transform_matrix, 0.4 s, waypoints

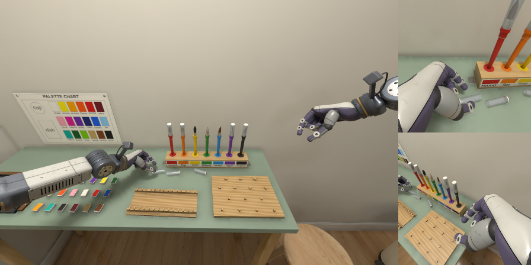R 585 -333 262, -25 57 -79, 95 31 -8, 13, tips 15 27 125, 15 67 126, 6 43 74, -10 40 66, -21 39 59. L 657 202 46, 12 -66 -75, -98 -18 0, 14, tips 15 -26 124, 15 -68 125, 6 -44 74, -10 -40 66, -21 -39 60. Base. Camera 139 1 558, 84 1 -55, 1 -100 0
right matrix: -0.192 0.949 -0.252 0.585 0.766 0.305 0.565 -0.333 0.613 -0.084 -0.786 0.262; gripper: 0.013; thumb: 0.015 0.027 0.125; index: 0.015 0.067 0.126; middle: 0.006 0.043 0.074; ring: -0.010 0.040 0.066; little: -0.021 0.039 0.059
left matrix: 0.137 -0.983 0.122 0.657 -0.732 -0.184 -0.656 0.202 0.667 0.001 -0.745 0.046; gripper: 0.014; thumb: 0.015 -0.026 0.124; index: 0.015 -0.068 0.125; middle: 0.006 -0.044 0.074; ring: -0.010 -0.040 0.066; little: -0.021 -0.039 0.060
base: 0.000 0.000 0.000

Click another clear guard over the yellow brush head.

right matrix: -0.192 0.949 -0.252 0.585 0.766 0.305 0.565 -0.333 0.613 -0.085 -0.785 0.262; gripper: 0.014; middle: 0.006 0.044 0.073
left matrix: 0.142 -0.982 0.124 0.660 -0.731 -0.188 -0.655 0.199 0.667 0.002 -0.745 0.022; thumb: 0.016 -0.027 0.124; middle: 0.006 -0.043 0.074
